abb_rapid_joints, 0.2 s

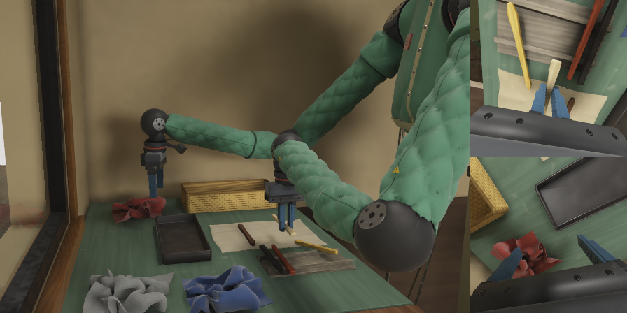R joints 37 20 -32 83 35 -105 28, 855 -198 112, 0 0 -100, 0 100 0, 110. L joints 34 32 -74 123 42 -99 4, 470 12 66, 0 0 -100, 97 25 0, 13. Torso joints 826. Base. Camera 600 1159 467, 1 -98 -18, -100 -1 1
T_ROB_R: MoveAbsJ [37.0,20.1,-32.2,83.0,34.7,-105.3,28.1], vmax, fine, tool0;
T_ROB_R: g_MoveTo 110.0;
T_ROB_L: MoveAbsJ [34.4,31.6,-73.8,122.5,41.9,-99.5,4.0], vmax, fine, tool0;
T_ROB_L: g_MoveTo 12.9;
Set_torso [825.7];
Set_base [0.0,0.0,0.0];

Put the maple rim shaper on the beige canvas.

T_ROB_R: MoveAbsJ [36.9,20.1,-32.2,83.1,34.8,-105.3,28.1], vmax, fine, tool0;
T_ROB_L: MoveAbsJ [35.7,28.5,-73.6,119.1,42.3,-99.7,3.4], vmax, fine, tool0;
T_ROB_L: g_MoveTo 9.6;
Set_base [0.3,0.0,0.0];
